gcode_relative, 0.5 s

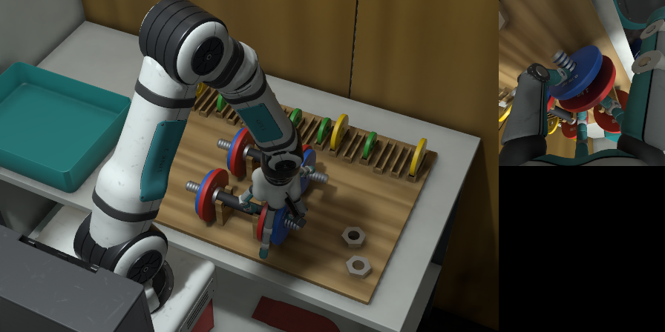R 455 -74 118, 19 20 -96, 0 98 20, 63, tips 0 -41 147, 113 -37 129, 23 32 146, -23 32 146, -113 -37 129. Base. Camera -482 -537 1354, 60 33 -73, 45 -89 -3

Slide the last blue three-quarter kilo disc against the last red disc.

G91 G1 X-0.3 Y17.3 Z-1.0 A0.0 B0.0 C0.0 S61.4
M100 (thumb) 0.0 1.7 -0.7
